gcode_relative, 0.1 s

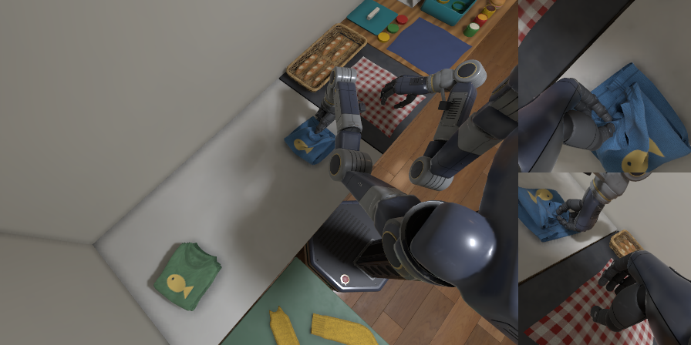R 311 -302 117, 13 5 -99, 93 35 14, 32, tips 15 24 124, 21 70 125, 4 70 125, -13 71 122, -28 73 109. L 455 -81 35, 6 73 -68, 5 68 73, 0, tips 16 -40 123, 17 -55 124, 6 -45 63, -10 -43 56, -22 -42 51. Base. Camera 247 420 930, 27 -23 -94, -72 -69 -4

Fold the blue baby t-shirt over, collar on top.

T1 G91 G1 X0.0 Y0.0 Z0.0 A0.0 B0.0 C0.0 S32.1
T2 G91 G1 X1.7 Y-1.5 Z1.0 A-0.7 B-0.3 C0.8 S0.0
